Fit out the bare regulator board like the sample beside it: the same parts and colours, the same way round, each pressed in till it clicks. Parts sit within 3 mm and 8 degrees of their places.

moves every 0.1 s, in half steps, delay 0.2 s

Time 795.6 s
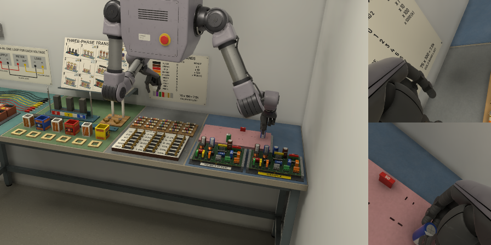C525 R610700664496599485523515596015t514532623i522562625m505563624r489540560l473538555e571629577 L463670724500600500418500443022t515479624i523428625m505456574r489460566l473462559e425641636

hold
R504498500
Rr500501499l500501499
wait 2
R503496507496500500500
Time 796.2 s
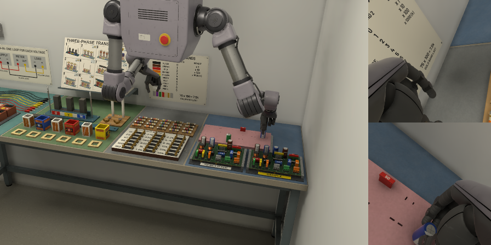C525 R610700664496599485523515596015t514532623i522562625m505563624r488542557l472539552e572629577 L462670724500600500418500443022t515479624i523428625m505456574r489460566l473462559e425641636

R504492518491500500500
R504490524490500502500
R507488530490500502500
R508484533492500501500t508544476i498479491m500481491r500501499l500501499
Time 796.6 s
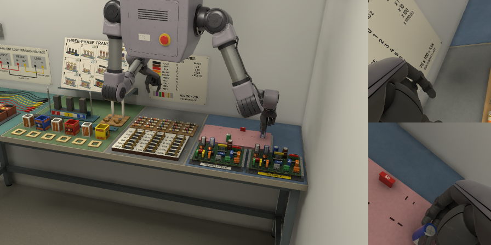C525 R610700664495598481523520595015t514531624i522560625m505562624r488542556l472540552e571630580 L463670723500600500418500443022t515479624i523428625m505456574r489460566l473462559e425641636

R509480535494500501500
R511478539496500502500
R510476542498500501500
R511474543499500498500
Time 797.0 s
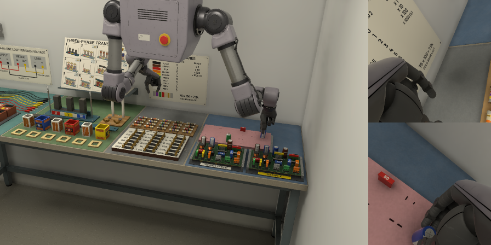C525 R610700665493596474523527593016t514527624i521557624m505559624r488543556l472540551e571632586 L462670723500600500418499443022t515479624i523428625m505456574r489460566l473462559e425641636

R512472545499500498500t507549474i499483491m500485491
R512472545
R513472543504498498500
R513472543
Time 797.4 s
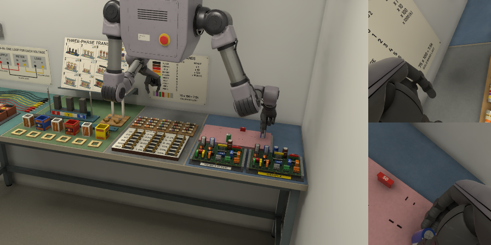C525 R610700666492595469523532592016t513524625i521554623m505557623r488543555l472541551e571633591 L462671722500600500418499443022t515479624i523428625m505456574r489460566l473462559e425641636

hold
hold
R514470546
R513470549
R515468553
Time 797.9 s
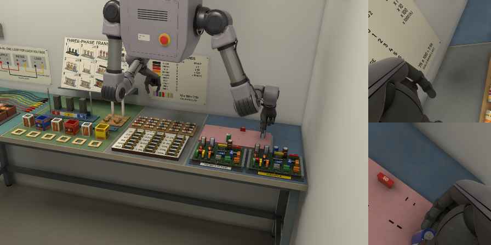C525 R610700666492595469523532592016t513523625i521552622m505556622r488543555l472541551e571634591 L462671722500600499418499443022t515479624i523428625m505456574r489460566l473462559e425641636

R516468554m500488493
R516468556
R516466556i499489494
hold
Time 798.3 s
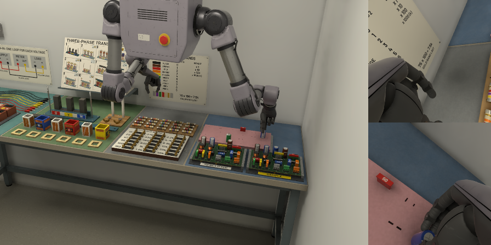C525 R610700667492594468523533592016t513521625i521550621m505554621r488543555l472541551e570634592 L462671722499600499418499443022t515479624i523428625m505456574r489460566l473462559e425641636

Rt509555473m500491494
hold
hold
hold
hold
